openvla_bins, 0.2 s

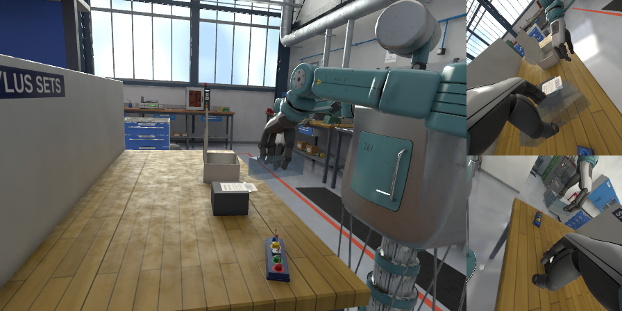R 155 33 958, -5 98 21, -40 18 -90, 14, tips 15 26 124, 15 67 125, 6 43 74. L 111 14 703, -5 98 21, 53 20 -82, 42, tips 15 -17 124, 24 -74 125, 7 -75 125. Base. Camera 365, 5 -98 -21

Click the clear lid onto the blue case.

128 128 128 128 128 128 37 128 128 128 128 128 128 128 128 128 127 125 103 129 100 122 73 128 128 128 128 128 128 128 128 128 128 128 128
